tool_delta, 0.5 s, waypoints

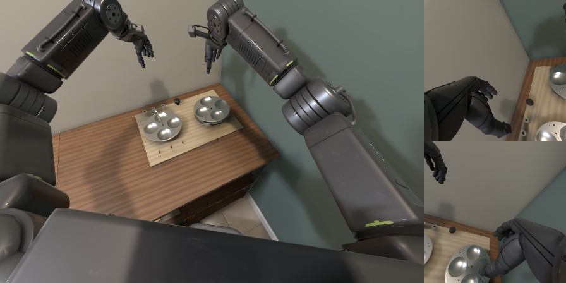R -15 309 540, -17 99 -1, -5 0 100, 60, tips 13 4 105, 18 76 106, 3 76 105, -10 76 102, -23 77 91. L -246 309 574, 0 100 0, -13 0 -99, 60, tips 12 -3 105, 18 -76 106, 3 -75 105, -10 -76 102, -24 -77 91. Base. Camera 610, 0 84 55, 100 0 0

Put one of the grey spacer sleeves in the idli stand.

R482500600500500500501t500500500i500501500m500499500r500500500l500500500 L500500601500500500501t500500500i500499500m500501500r500500500l500500500 B500500500
